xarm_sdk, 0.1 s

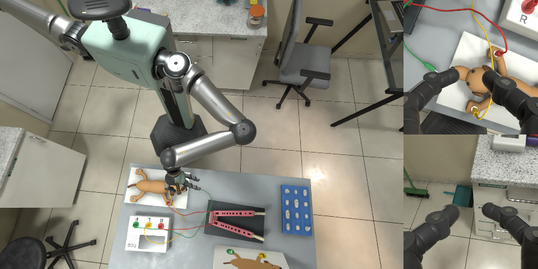R -227 -554 253, -75 -39 -53, -47 88 1, 23, tips 0 -21 145, 23 103 129, 0 19 147, -23 102 129. L 489 358 233, 39 16 -91, 55 -83 10, 23, tips 0 21 145, 23 -98 134, 0 -20 146, -23 -102 129. Base. Camera 504 536 1263, -29 -16 -94, -37 93 -4
right.set_servo_cartesian([-227.0, -554.2, 253.4, 178.8, -58.1, -151.1])
right.set_gripper_position(153)
right.move_thumb(0.0, -21.0, 145.0)
right.move_index(23.0, 102.5, 129.1)
right.move_middle(0.0, 19.4, 146.8)
right.move_ring(-23.0, 102.5, 129.4)
left.set_servo_cartesian([489.0, 358.1, 232.6, 173.9, -24.4, 36.4])
left.set_gripper_position(155)
left.move_thumb(0.0, 21.2, 144.8)
left.move_index(23.0, -97.7, 133.6)
left.move_middle(0.0, -19.5, 146.4)
left.move_ring(-23.0, -102.4, 129.1)
base.move(0.0, 0.0, 0.0)

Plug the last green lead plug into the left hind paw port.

right.set_servo_cartesian([-226.9, -553.6, 254.1, 178.9, -58.2, -151.2])
right.set_gripper_position(154)
right.move_thumb(0.0, -20.8, 145.0)
right.move_index(23.0, 103.1, 128.9)
right.move_middle(0.0, 19.3, 146.8)
right.move_ring(-23.0, 102.2, 129.0)
left.set_servo_cartesian([477.2, 392.6, 234.8, 171.4, -11.3, 46.0])
left.set_gripper_position(154)
left.move_thumb(0.0, 20.9, 144.7)
left.move_index(23.0, -101.6, 130.1)
left.move_middle(0.0, -20.2, 146.1)
left.move_ring(-23.0, -102.2, 129.2)
base.move(-0.2, 0.0, 0.0)
